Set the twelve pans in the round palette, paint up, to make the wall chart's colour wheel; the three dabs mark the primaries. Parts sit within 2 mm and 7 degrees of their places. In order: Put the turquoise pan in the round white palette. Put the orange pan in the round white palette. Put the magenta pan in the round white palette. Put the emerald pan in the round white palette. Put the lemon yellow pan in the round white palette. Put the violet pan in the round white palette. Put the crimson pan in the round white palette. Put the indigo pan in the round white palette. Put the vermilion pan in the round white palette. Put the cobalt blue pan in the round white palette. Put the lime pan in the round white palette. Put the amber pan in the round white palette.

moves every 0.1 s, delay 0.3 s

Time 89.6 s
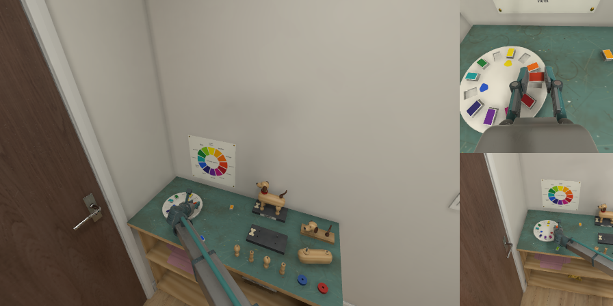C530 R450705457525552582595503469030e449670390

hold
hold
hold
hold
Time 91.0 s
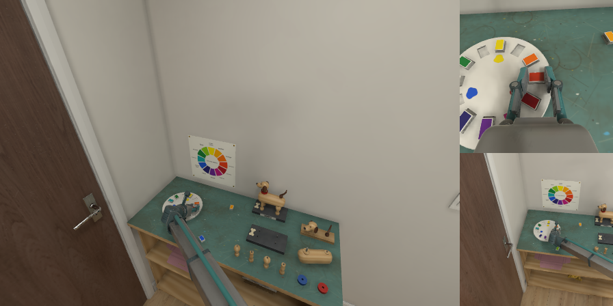C530 R449713458533556576592500460030e443675394

R500501500500500500512
hold
hold
hold
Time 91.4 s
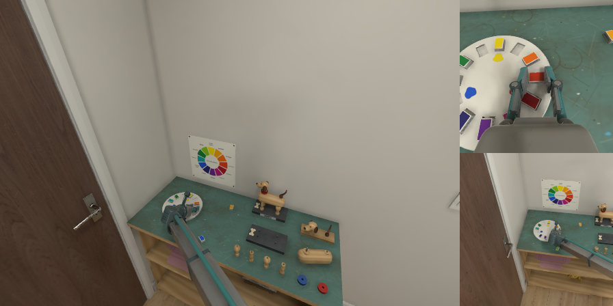C530 R449713458533556576592500460031e443675394

hold
hold
R501491499501500501500
R502483497501501501500
R505474485502505502500
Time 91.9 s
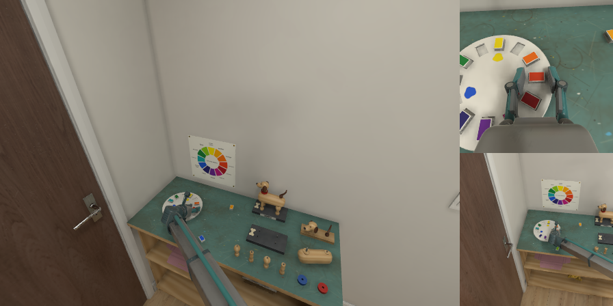C530 R449713458533556576592500460042e443675394

R510472471501509503505
R515475456501514503500
R519479446500518503500
R520486440499520502500
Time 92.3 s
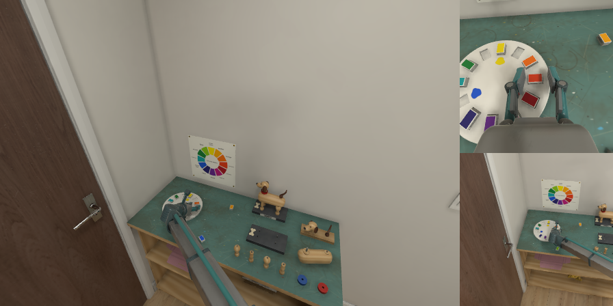C530 R450707454535556575590502457042e444670391

R520493437499522501500
R521499436499522500500
R521504436499522499500
R519509441499520498500
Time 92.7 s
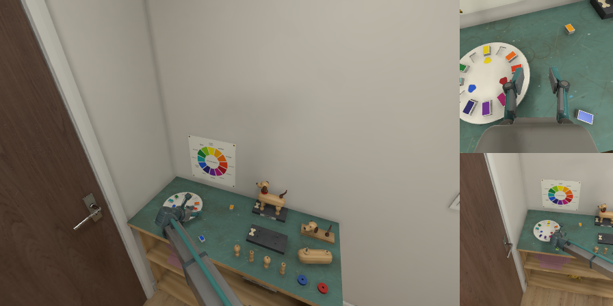C530 R456701436548557567579504439047e443664378

R516513449498518498500
R511517464498513498500
R507518477498508498500
R504514489498504498500
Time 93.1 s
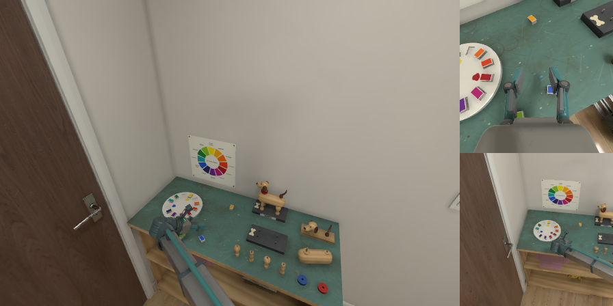C530 R463703417562557554564503423047e442665367

hold
hold
R500501500
hold
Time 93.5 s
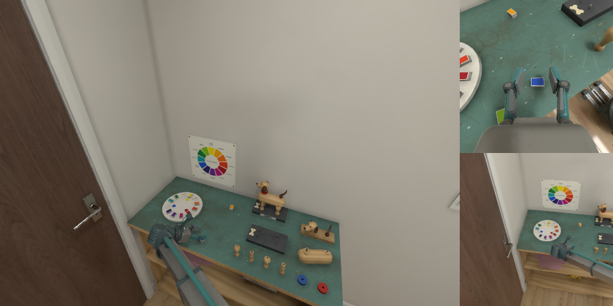C530 R464708411567557548559500419047e442670364

hold
R499508500500501500500
R499516500
R499521500
R500520500
R500515500
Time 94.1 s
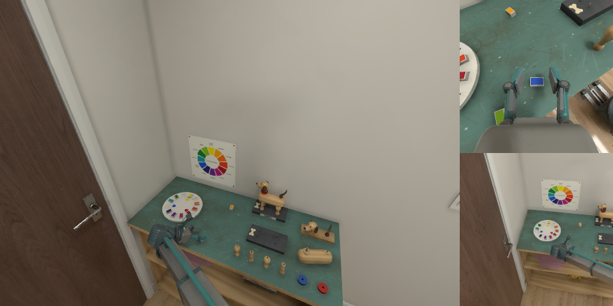C530 R464709411567557548558500419047e441671365

R500509500
R500505500
R500502500
R500501500500500500480
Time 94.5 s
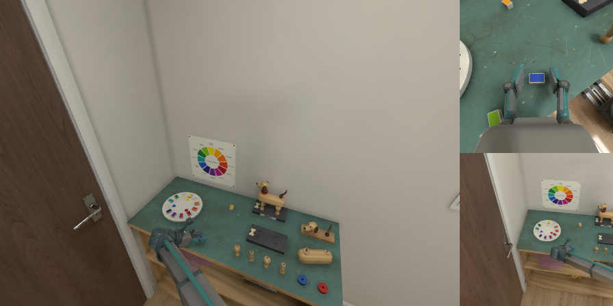C530 R464715411567557547558500418047e441676365

R500500500
hold
hold
hold
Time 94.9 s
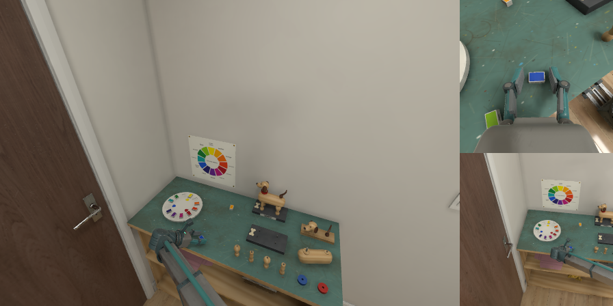C530 R464716411567557547558500418047e441677365

hold
hold
R500500500500500500496
hold
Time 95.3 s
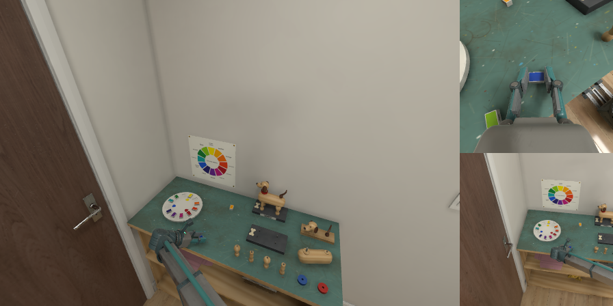C530 R464716411567557547558500418030e441677365

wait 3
R500490500501500501500
R497481502502499502500
R488472511501493503500
R478471521500487505500
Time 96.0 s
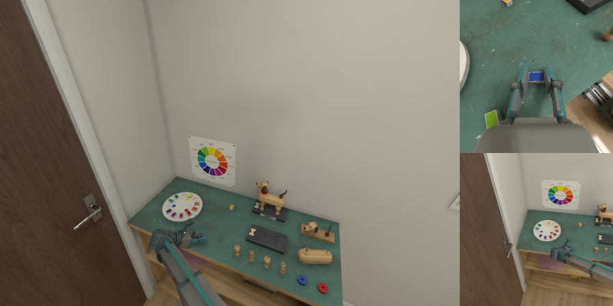C530 R464716411567557547558500418030e441676365

R468474531498481505500
R463479537498478505500
R460485540498476503500
R458489541499475503500
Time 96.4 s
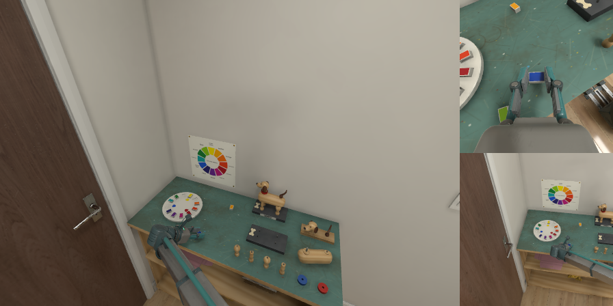C530 R460708415561559553564503423030e440667366

R457491541499475502500
R457493541500475501500
R456495541500475500500
R455497542501474500500
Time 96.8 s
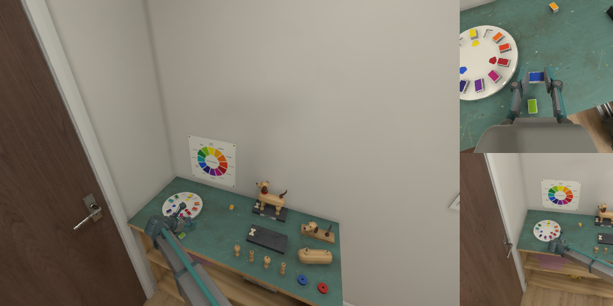C530 R447703428543563565581504442030e437662372

R455499542502474500500
R455501542503475499500
R454503543504475498500
R454507543505476498500
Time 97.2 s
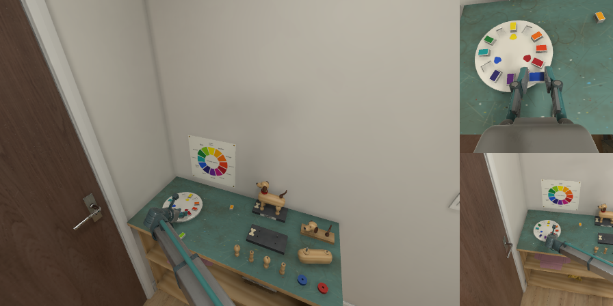C530 R433701441524563574594504467030e434661380

R457511541505477498500
R462515536505480498500
R471518526503485498500
R481520516502490498500
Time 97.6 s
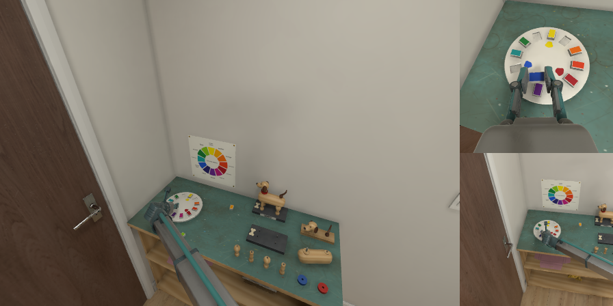C530 R418702455504559580600503494030e430665391

R491516508
hold
hold
hold
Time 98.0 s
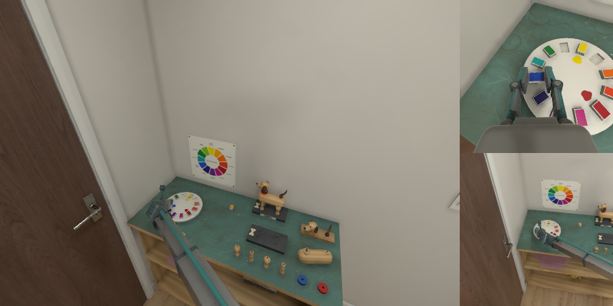C530 R409708463492557582600500510030e428671397

hold
R499503499499500500500
R499507499
R499509499
R500509500
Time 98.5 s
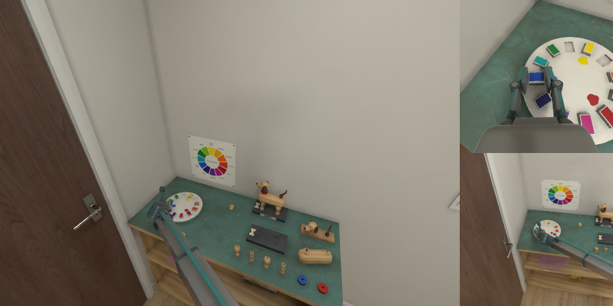C530 R409710464491557582599500511030e428672397

R500508500
R500506500
R500504500
hold
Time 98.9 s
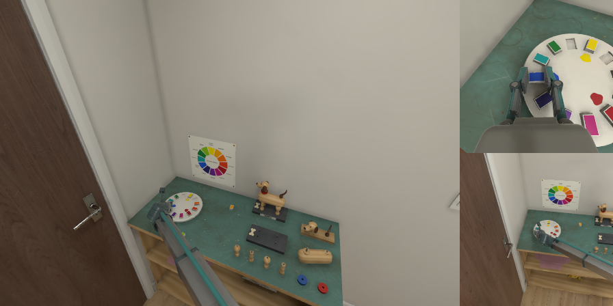C530 R409712464491557582599500511030e428674397

hold
hold
R500501500500499500512
hold
hold
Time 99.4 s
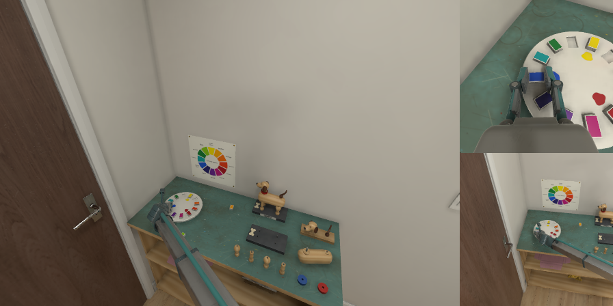C530 R409713464491557582599500511030e428675397

hold
hold
hold
R501491499500501500500
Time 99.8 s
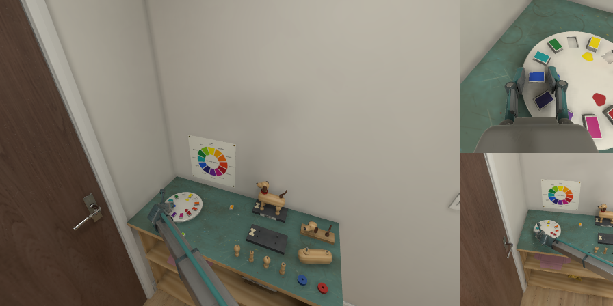C530 R409713464490557582599500512042e428675397

R502483496501502501500
R509474486500506501500
R516472473499511502494
R524474461498516501500
R529480452498520501500
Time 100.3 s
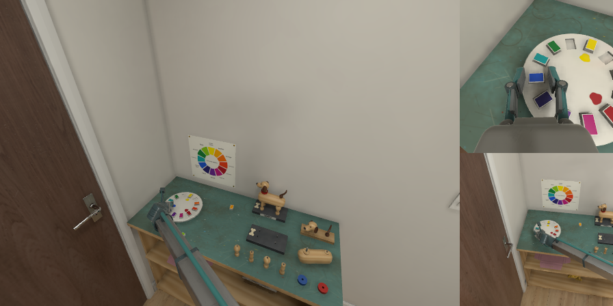C530 R410709462492557582600501510042e429672396

R532487448498522501500
R533491447498523500500
R532495447499523500500
R533498448500524499500
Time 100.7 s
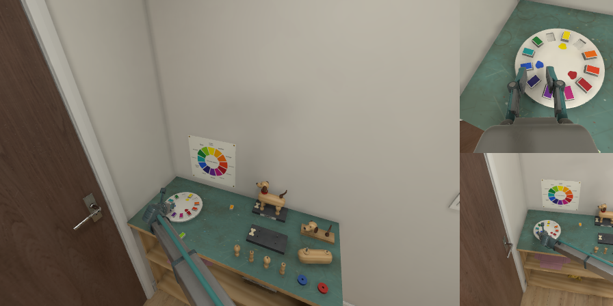C530 R418702449506559581599502490036e429664383

R532502448501524499500
R531505449502523498500
R528509452503521497500
R525513458503519497500
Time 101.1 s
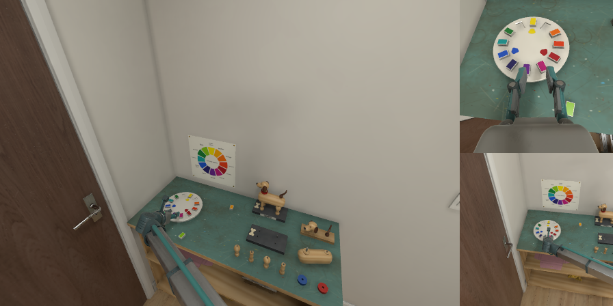C530 R428701432527559576594502465036e429663370

R518517469502514497500
R512517481501510497500
R506513490500505498500
hold
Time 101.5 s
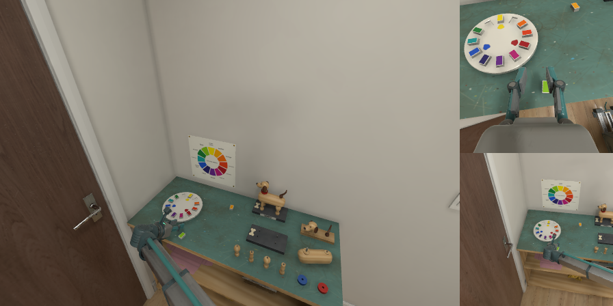C530 R437705418544556571584501446036e428667360

hold
hold
hold
R500509500
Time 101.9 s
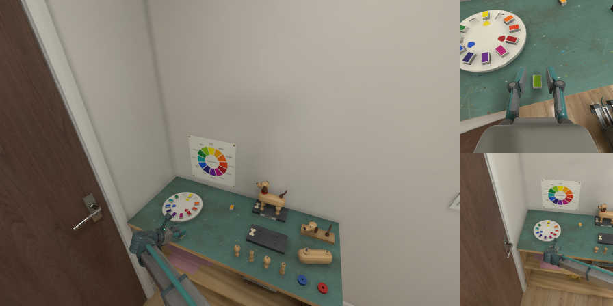C530 R438708415548555569582500443036e428671358

R500517501499500500500
R500521501
R500520501
R500515500
R500510500
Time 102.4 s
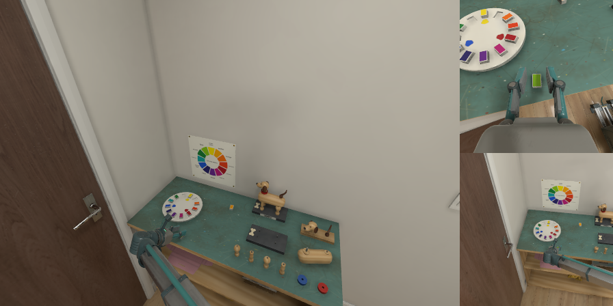C530 R438711415548555568582500443036e427674359

R500505500
hold
hold
R500500500500500500480
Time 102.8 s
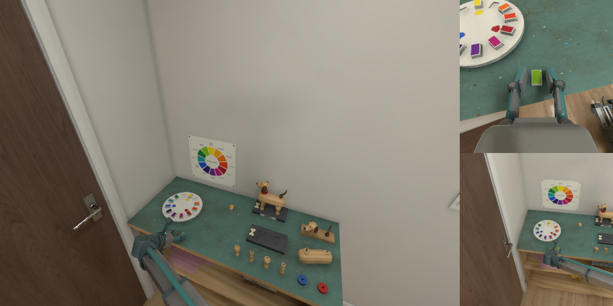C530 R438716415548555568582499443036e427677359

hold
hold
hold
hold
hold
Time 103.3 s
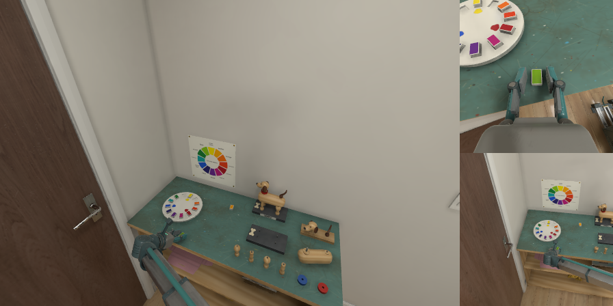C530 R438716415548555568582499443031e427678359

hold
R500500500500500500496
hold
hold
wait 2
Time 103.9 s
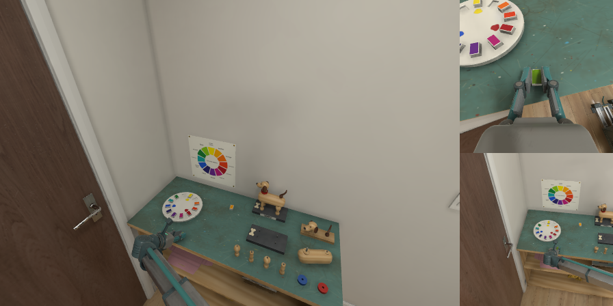C530 R438716415548555568582499443019e427678359

hold
R500491500501500501500
R500482503501499502500
R498473515501495503500
R496470531499491504500
R494473547497487503500
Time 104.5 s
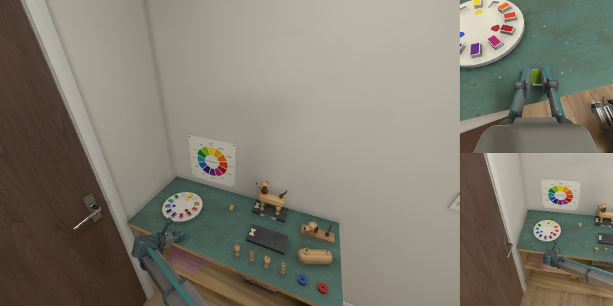C530 R438714415547555569582500443019e428676359

R492477559497484503500
R491483565497481502500
R490487567498480502500
R490491568499479501500
